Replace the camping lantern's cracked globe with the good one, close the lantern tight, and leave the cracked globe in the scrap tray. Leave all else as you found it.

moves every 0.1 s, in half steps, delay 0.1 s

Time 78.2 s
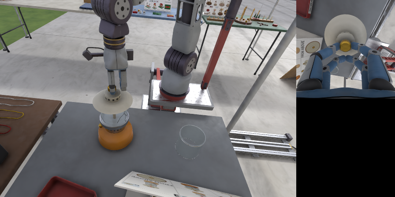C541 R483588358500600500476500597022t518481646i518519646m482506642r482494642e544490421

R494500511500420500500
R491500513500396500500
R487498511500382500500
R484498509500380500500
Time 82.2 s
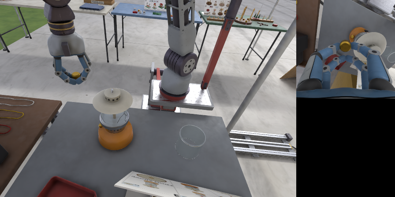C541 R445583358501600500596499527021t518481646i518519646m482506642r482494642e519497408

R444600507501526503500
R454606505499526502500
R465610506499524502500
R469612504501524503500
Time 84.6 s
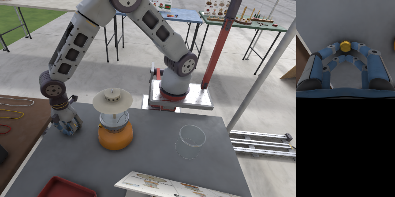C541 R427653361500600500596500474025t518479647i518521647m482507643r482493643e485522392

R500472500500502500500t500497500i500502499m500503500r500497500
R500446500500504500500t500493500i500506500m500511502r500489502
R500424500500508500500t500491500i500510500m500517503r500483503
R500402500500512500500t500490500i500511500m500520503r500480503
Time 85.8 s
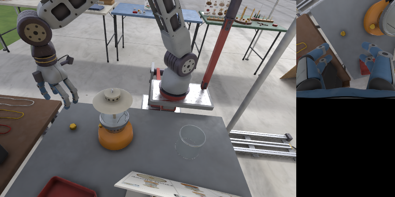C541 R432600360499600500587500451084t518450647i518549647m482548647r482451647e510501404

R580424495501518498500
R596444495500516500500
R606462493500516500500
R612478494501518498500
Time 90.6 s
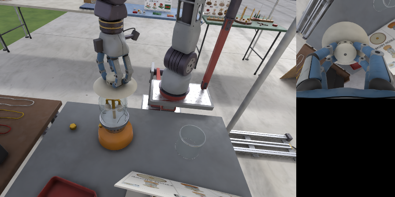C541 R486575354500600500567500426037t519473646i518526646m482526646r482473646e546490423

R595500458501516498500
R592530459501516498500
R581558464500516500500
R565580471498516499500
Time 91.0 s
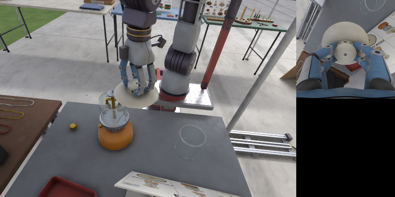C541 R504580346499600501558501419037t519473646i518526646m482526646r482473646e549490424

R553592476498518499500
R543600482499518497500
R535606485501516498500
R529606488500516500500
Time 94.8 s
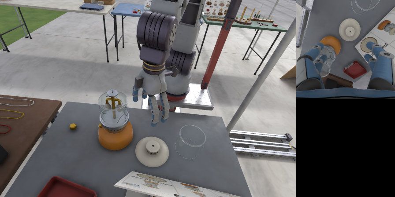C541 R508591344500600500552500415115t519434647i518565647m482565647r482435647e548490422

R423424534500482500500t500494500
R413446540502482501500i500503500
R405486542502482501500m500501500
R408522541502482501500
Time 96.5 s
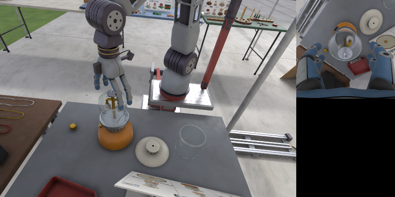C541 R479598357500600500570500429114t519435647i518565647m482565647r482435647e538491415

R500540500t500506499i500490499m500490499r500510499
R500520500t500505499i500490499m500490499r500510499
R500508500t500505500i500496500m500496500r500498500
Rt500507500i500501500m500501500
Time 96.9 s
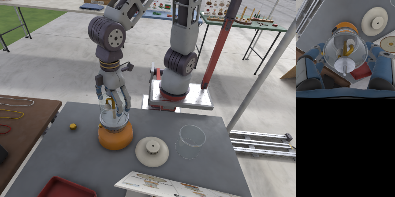C541 R479605357500600500570500429095t519444646i518554646m482554646r482445646e536492413

Rt500500501i500491501m500491501r500511501
Rt500505501i500481500m500481500r500521500
Rt500510501i500474499m500473499r500526499
Rt500512501i500477499m500477499r500524499
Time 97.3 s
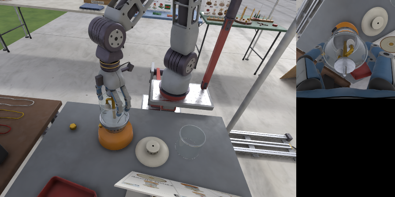C541 R479605357500600500570500429092t519444647i518552647m482551646r482445647e536492413

Ri500479499r500525499
R500498500
R500490500
R500480500
R500468500
R500456500
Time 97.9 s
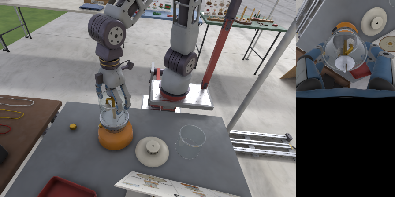C541 R479602357500600500570500429092t519444647i518552647m482551646r482445647e537491414

R500436500
R498418499
R500408500
R500406500
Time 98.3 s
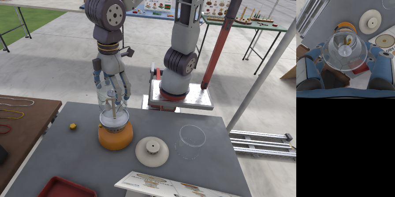C541 R479587357500600500570500429092t519444647i518552647m482551646r482445647e542490419

R500406500
R497408496
R493410487
R485420469
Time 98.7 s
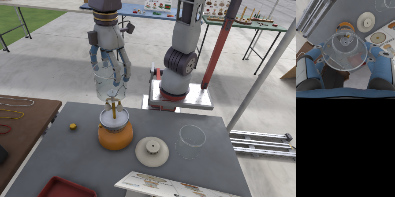C541 R478568356500600500570500429092t519444647i518552647m482551646r482445647e545490422

R474452438
R463490412
R458522400
R457538402
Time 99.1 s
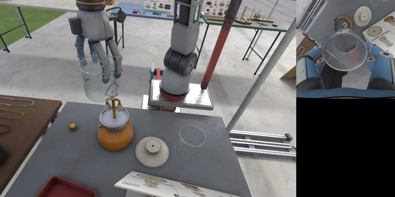C541 R472563341500600500570500429092t519444647i518552647m482551646r482445647e535492410

R458550405500500500500
R459554408
R460560410
R461562411
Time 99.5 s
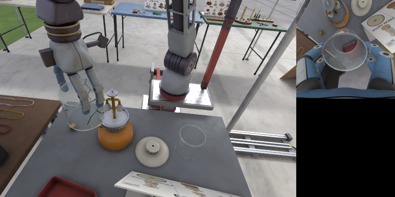C541 R463574322500600501570500429092t519444647i518552647m482551646r482445647e523500393

R464568415
R465570418
R466574420
R466576423
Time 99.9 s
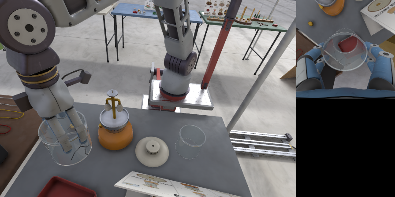C541 R456588305500600501570500429092t519444647i518552647m482551646r482445647e513511378

R469580427
R470584429
R471588435
R473590440
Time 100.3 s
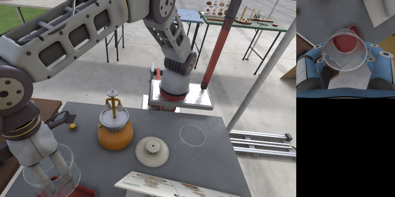C541 R449605290501600501570500429092t519444647i518552647m482551646r482445647e505526364

R477586449
R482578461
R490558476
R495536488
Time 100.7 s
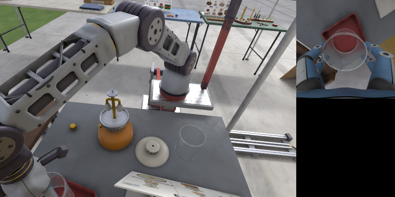C541 R445621282500600501570500429092t519444647i518552647m482551646r482445647e500538356

R499514497
R500504500
hold
hold
R500506500
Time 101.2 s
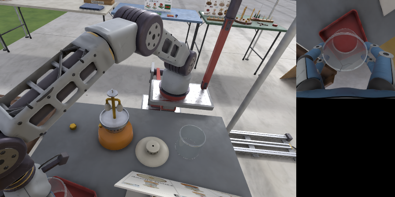C541 R445624282500600500570500429092t519444647i518552647m482551646r482445647e499539356

R500518500
R500534500
R500542500
R500540500
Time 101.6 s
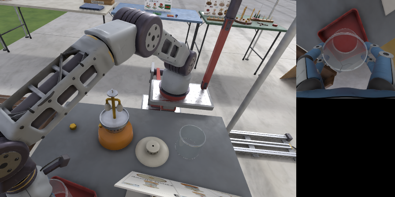C541 R445628282500600500570500429092t519444647i518552647m482551646r482445647e499541355

R500528500
R500518500
R500514500
R500508500
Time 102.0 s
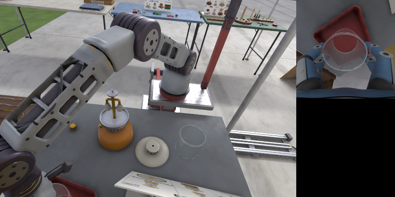C541 R445634282500600500570500429092t519444647i518552647m482551646r482445647e498543354

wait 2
Rt500506501i500489501m500489501r500513501
Rt500499500i500500501m500500501r500500501
R500500500i500501500m500501500r500499500
R500498500
R500488500t500499500i500500499m500500499r500499500
R500474500i500501500m500501500
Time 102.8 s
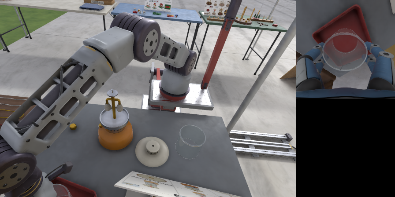C541 R445634282500600500570500429096t519442647i518554646m482554646r482443647e498543354

R500446500t500495500i500505500m500505500r500495500
R502422501t500493500i500510500m500511500r500492500
R507400504t500491500i500511500m500512500r500490500
R516394508t499491500i500512500m500512500r500489500
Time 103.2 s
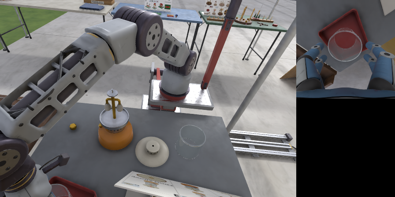C541 R446620282500600500570500429112t519435647i518563647m482563647r482434647e500537357

R526390514t499491500i500511500m500511500r500492500
R537394520
R549402526m500503500
R559408534
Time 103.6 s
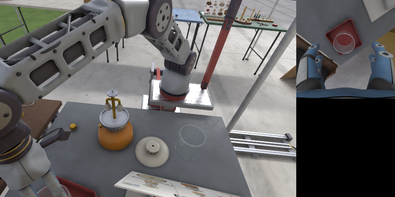C541 R453598286500600500570500429126t518426647i518574646m482574646r482426647e507526363

R570420539
R578430544
R588448547
R593462552
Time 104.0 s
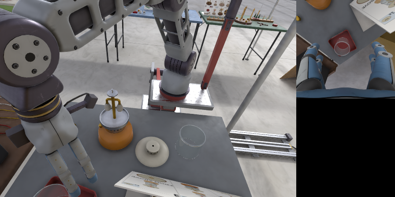C541 R469584294500600500570500429126t518426647i518574647m482574646r482426647e518511374

R596484554
R599498557
R600514556
R598520555
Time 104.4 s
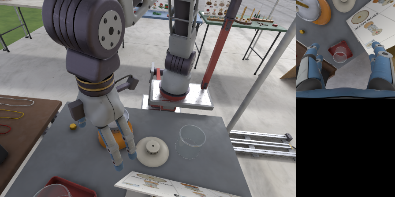C541 R489583306500600500570500429126t518426647i518574647m482574646r482426647e531500388

R596528554
R597530556
R596534554
R594536553
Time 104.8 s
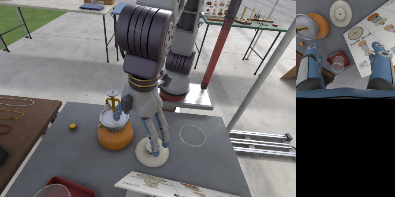C541 R508589316500600500570500429126t518426647i518574647m482574646r482426647e541494399

R594540553
R593542554
R593546552
R589550550
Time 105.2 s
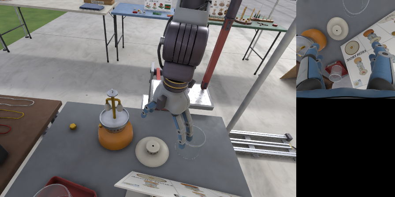C541 R527598327500600500570500429126t518426647i518574647m482574646r482426647e547492409

R589554550
R587556549
R584560547
R580564545
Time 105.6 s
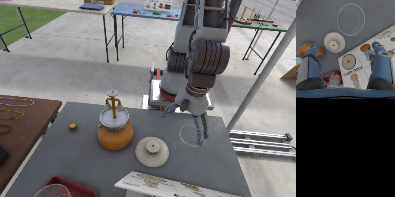C541 R545609337500600500570500429126t518426647i518574647m482574646r482426647e551491413

R569564541
R557560533
R536546522
R521532511
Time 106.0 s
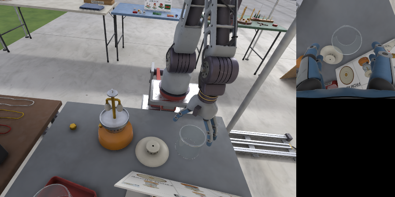C541 R557621344500600500570500429126t518426647i518574647m482574646r482426647e553491409

R507516504
hold
hold
hold
R499510497t500504500i500496500m500496500r500503500
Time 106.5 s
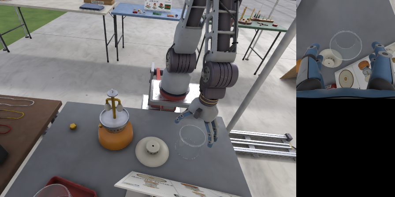C541 R558623344500600500570500429126t518426647i518574647m482574646r482426647e553492408

R500524496t500507500i500493500m500493500r500507500
R499544497t500510500i500491500m500490500r500509500
R500554500t500510500i500490500m500490500r500510500
R500550500t500508499i500490500m500490500r500510499
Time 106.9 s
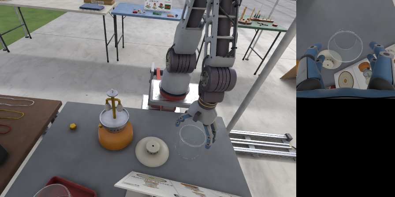C541 R558629344500600500570500429114t518435647i518565647m482565647r482435647e554493401

R500534500t500506499i500489500m500490500r500510499
R500518500t500505500i500490500m500490500r500509500
Rt500506500i500496500m500495500r500499500
Rt500507500i500501500m500501500
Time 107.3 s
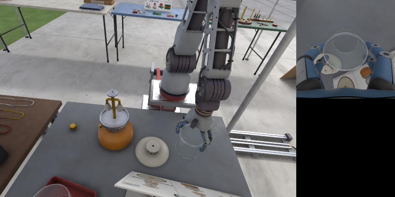C541 R558636343500600500570500429095t518443647i518555647m482555647r482444647e554495396

Rt500500501i500492501m500492501r500510501
Rt500505501i500482500m500482500r500519500
Rt500511501i500474499m500474499r500525499
Ri500477500m500477500r500524500
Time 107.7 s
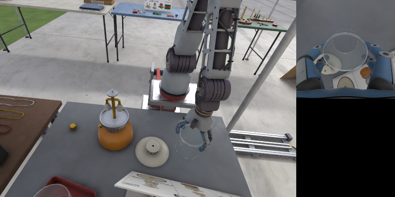C541 R558636343500600500570500429092t518444647i518552647m482552647r482445647e554495396

Ri500479500
R500498500
R500488500
R498472499
R493448501
R483430502
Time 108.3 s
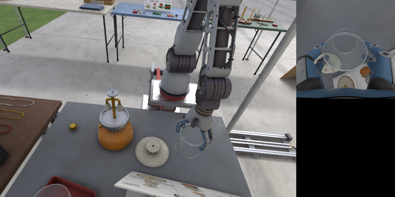C541 R558632343500600500570500429092t518444647i518552647m482553647r482445647e554493401

R468410505
R453400507
R442398510
R436402509
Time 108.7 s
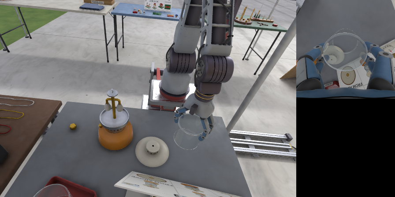C541 R551614345501600500570499429092t518444647i518552647m482553647r482445647e551490419

R431406511
R428408511
R424412511
R419414511
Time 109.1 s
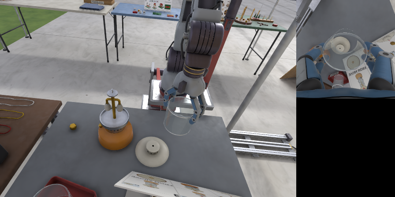C541 R537595347501600500570499429092t518444647i518552647m482553647r482445647e552489431

R416418512
R414420513
R409426513
R406430515
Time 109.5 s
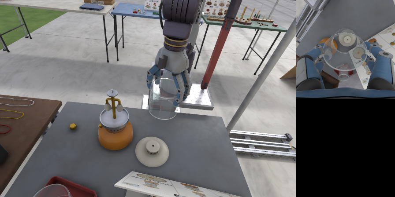C541 R520578350501600500570499429092t518444647i518552647m482553647r482445647e554490434

R403434516
R401438515
R397446515
R394458516
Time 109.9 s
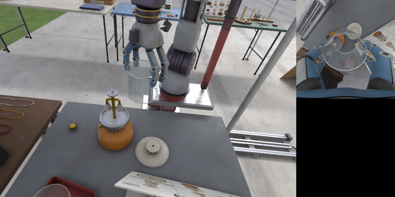C541 R500565354501600500570499429092t518444647i518552647m482553647r482445647e552489430

R401482515
R414504513
R443520508
R470524505
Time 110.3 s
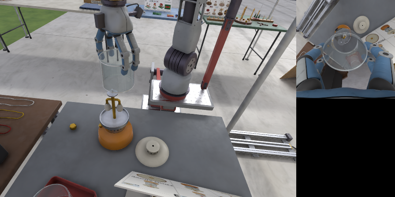C541 R481562357501600500570499429092t518444647i518552647m482552647r482445647e546490423

R492516502
R497506501
hold
hold
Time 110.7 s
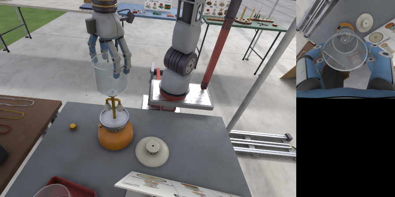C541 R479565357500600500570500429092t518444647i518552647m482552647r482445647e545490423

R500510500
R500524500
R500546500
R500560500
R500572500
